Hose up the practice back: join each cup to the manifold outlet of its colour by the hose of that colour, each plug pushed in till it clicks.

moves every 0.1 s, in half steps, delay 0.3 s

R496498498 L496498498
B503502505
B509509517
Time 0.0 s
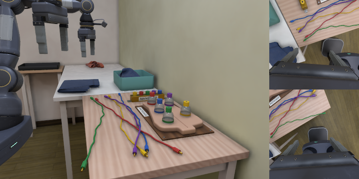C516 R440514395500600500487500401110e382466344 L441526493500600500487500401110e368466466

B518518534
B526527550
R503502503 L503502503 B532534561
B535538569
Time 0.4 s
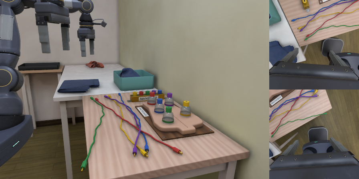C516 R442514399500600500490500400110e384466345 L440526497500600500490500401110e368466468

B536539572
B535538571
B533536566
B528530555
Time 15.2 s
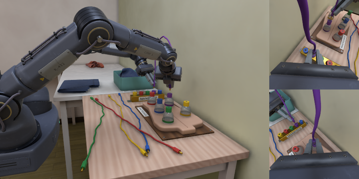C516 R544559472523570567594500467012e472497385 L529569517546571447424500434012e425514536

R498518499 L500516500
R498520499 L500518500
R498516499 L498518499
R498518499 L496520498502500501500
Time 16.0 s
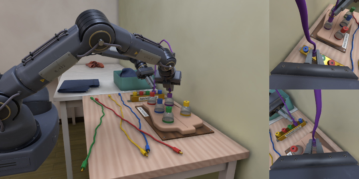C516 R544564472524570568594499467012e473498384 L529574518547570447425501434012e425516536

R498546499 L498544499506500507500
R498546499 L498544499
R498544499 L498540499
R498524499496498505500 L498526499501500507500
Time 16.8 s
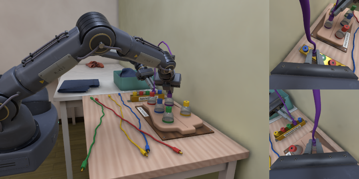C516 R544566472524569568594499467012e474500384 L529575518547570447424501435012e426518537

hold
hold
hold
hold
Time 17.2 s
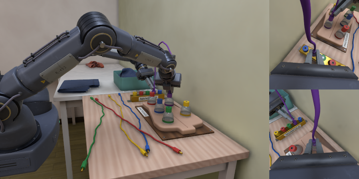C516 R544566472523570567594500467012e474500384 L529575518546571446424499435012e426518536

hold
hold
hold
L498492499
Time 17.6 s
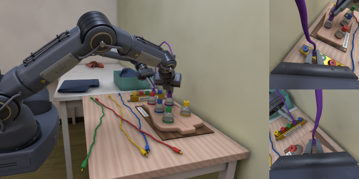C516 R544566472523570567594500467012e473499384 L529575518546571446424500435012e426517536

L498488499
L498480499
L498472499
L498466499
L498462499
L496460498
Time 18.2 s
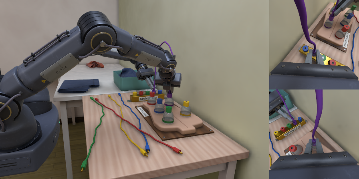C516 R544566472523570567594500467012e473499384 L529575518545571447424499435012e426517536

hold
hold
hold
hold
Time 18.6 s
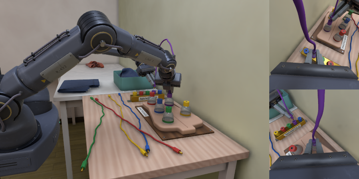C516 R544566472524570567594500467012e473499384 L529569517547571447425501434012e425514535

hold
hold
L498502499
hold
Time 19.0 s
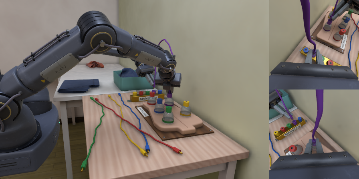C516 R544566472524570567594500467012e473499384 L529570518546570446424500435012e425515536

hold
hold
hold
hold
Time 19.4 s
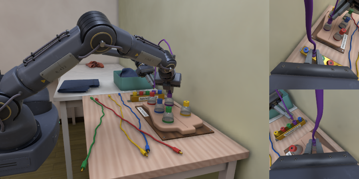C516 R544566472523570567594500467012e473499384 L529571518546571446424500435012e425515536

hold
hold
L496502498
L497506497
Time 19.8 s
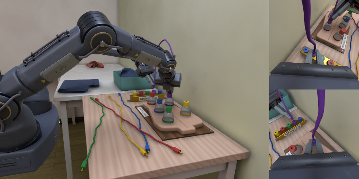C516 R544566472523570567594500467012e473499384 L529571518546571446424500435012e425515536

L499512497
L498516499
L498520499502500501500
L498524499
L498532499504500502500
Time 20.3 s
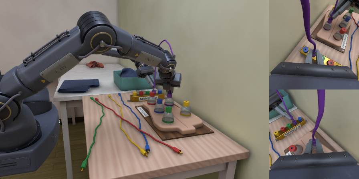C516 R544566472523570567594500467012e473499384 L529572517546571446424500435012e425516536

L498536499505500504500
L496542498
L498544499506500507500
L497544501
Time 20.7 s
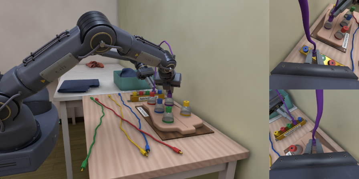C516 R544566472524570567594500467012e474499385 L529574518547570446424500435011e426517537

L497538501
L497522501503500503500
L497508501502500501500
L497500501
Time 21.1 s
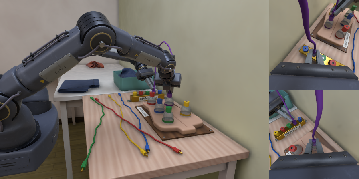C516 R544566472524570567594500467012e474500385 L529576517547570447424501435012e426518536

L498496499502500501500
L498494499
hold
hold
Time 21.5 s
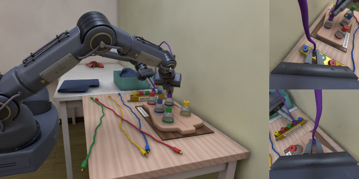C516 R544566472523570567594500467012e474500384 L529576517547570446424500435012e426518537

hold
hold
hold
hold
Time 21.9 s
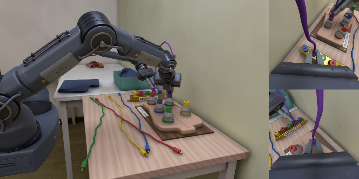C516 R544566472523570567594500467012e473499384 L529576517546571446424500435012e426517536

R498500499 L497498501
R498504499500500500510 L497502501500500500510e503512503
R498506499500500500508 L497502501500500500508e503512503
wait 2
L496502498
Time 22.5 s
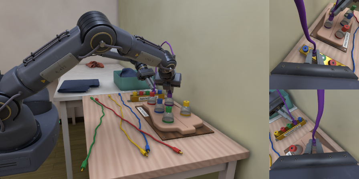C516 R544566472523570567594500467012e474499384 L529576517546571446424500435012e426518537

hold
R498498499
R498494499 L499494497
R499492497 L498492499
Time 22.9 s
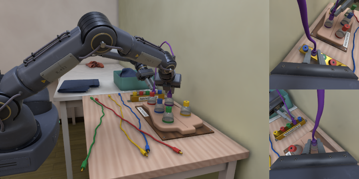C516 R544567473523570567594500467020e474500385 L529576518546571446424500435020e426518537

R497492492498498499500 L494492504504500502500
R494492484492496499500 L490494509507500505500
R490492474484492497500 L480494515513502510500
R487492461478488495503 L471492522520502513503
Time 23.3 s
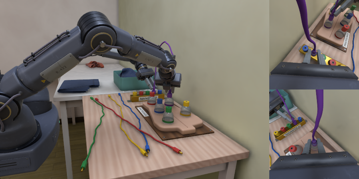C516 R544566473523570567594500467020e474499385 L529575518546571446424500435020e425518537

R486490448472484494500 L458492521525502518500
R485490434466482494500 L445492515528502521500
R486486422464482493500 L432492505530504522500
R487486416464480493500 L425490495530504522500
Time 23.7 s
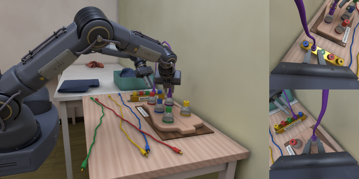C516 R542565467521577560596494474020e471496385 L524575522540579454423501436020e425514535

R489486412463482495500 L421488487530502522500
R489486410463482495500 L418488483532502523500
R489484410463482495500 L416490483532504523500
R491484411464480493500 L418490483529504524500
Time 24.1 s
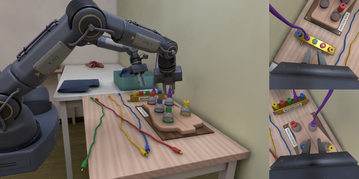C516 R540563451518589541598485490023e467491384 L511573523526592471422503438023e420502531

R491484411464480493500 L418488483529502524500
R491488411465482495500 L418488483529502524500
R491494411463482495500 L415492480530504522500
R491504415464482493500 L418496479530504522500
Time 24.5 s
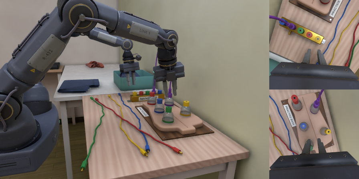C516 R538560433518596520598480507023e462486382 L494571520511599491420504440023e414488523

R489516421464482493500 L419500475529504524500
R488524423464482493500 L421504472529502524500
R488534423463480495500 L420508469530502522500
R488536423463480495500 L419508466532502523500e506490476
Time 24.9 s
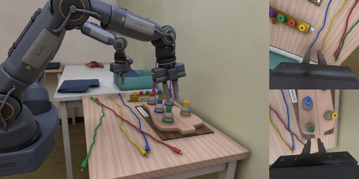C516 R536560415521598497595480525023e458482380 L477570516496599513418504442023e409480516

R488536427465482495500 L421508467529504524500
R489536430466482494500 L425510471529504524500
R491540437464482493500e498500525 L434516475529502524500
R492540448464482493500 L448520479530502522500
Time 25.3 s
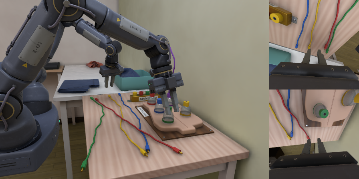C516 R534566400527593476589485542023e456480379 L461572510481592534417503445023e408476510

R496538470467482494500 L465526489526502520500
R499532482472486494500 L477526497523502517500
R500524491480490496500 L489522500517502512500
R497516497488494497500 L494516499509502509500
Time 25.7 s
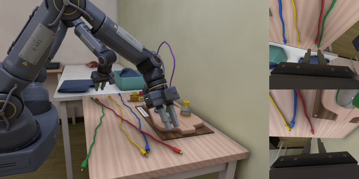C516 R533575388535584458582494556023e455479383 L449575505469579552415502447023e414477505

R498506499494496499500 L498508499505500504500
R497502501
hold
hold
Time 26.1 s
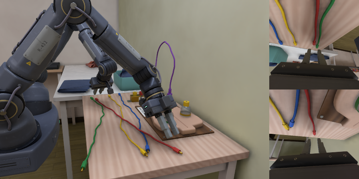C516 R533580386540577450578499562023e457481389 L447579505463571560414500448023e423481501

R501506498 L494502513498500499496
R503516497 L492508529
R505528493 L487516549500502500500
R508538492 L483522558
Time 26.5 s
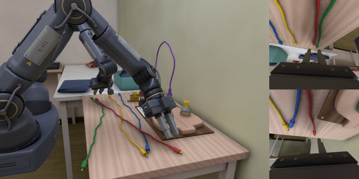C516 R533580386540577450578500563023e457482390 L447580505463570561415500448023e424482500

R509540491 L482526555
R507534490 L482526545
R503522493 L488524523
R502512496501500498477 L494518508
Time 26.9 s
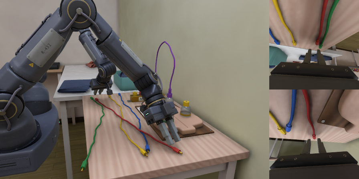C516 R534586385540577450578500563023e460485391 L445583516463571561414500449019e422482504

L496516500
R498500499 L495514498
L484510491
L476502485
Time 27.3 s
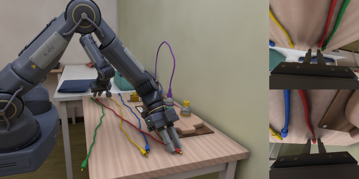C516 R536591384540577450578500562023e463488393 L443588520464571561414500449019e423484506

L481498487
L494498493
L506500492
L514500484
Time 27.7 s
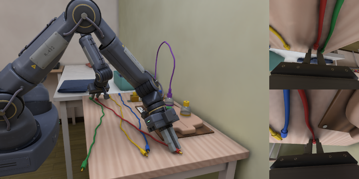C516 R535591384540577450578500563012e463488393 L440590518464570561414500449019e424484506

L518500473
L522500466
L519502467
L513502475
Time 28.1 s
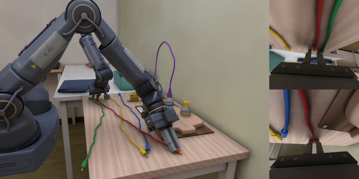C516 R535591384540577450578500563012e463488393 L441590517464571561414500449019e425484505

L506502487
hold
L499500497
L499500497498500499481
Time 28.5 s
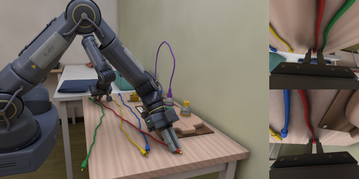C516 R535591384540577450578500563012e463488393 L445590510464570561414500449019e428486502

hold
hold
hold
hold
hold
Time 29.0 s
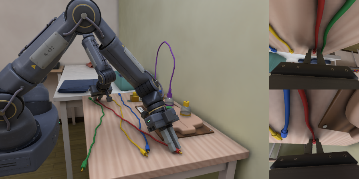C516 R535591384540577450578500563012e463488393 L445590510463570561414500449013e429486502

R497492501504502502500 L499494497497502497500
R497482501508504501500 L501484498493502495500
R497466503516508503500 L501468498486500492500
R498456505523510503500 L503456497481500489500
R498444510531514505500 L510444498474500484500
